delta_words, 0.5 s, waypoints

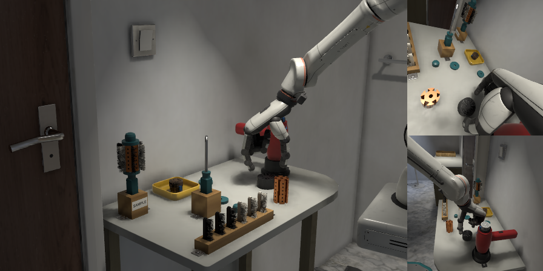R 191 472 1419, 15 99 -2, -98 15 13, 48, tips 22 19 176, 21 114 178, 9 62 105, -14 57 94, -30 56 84. Camera 546, 0 26 97, 100 0 0

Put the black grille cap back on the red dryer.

R left 1 down 19 close 5t500504500i500497500m500500500r500500500l501500500
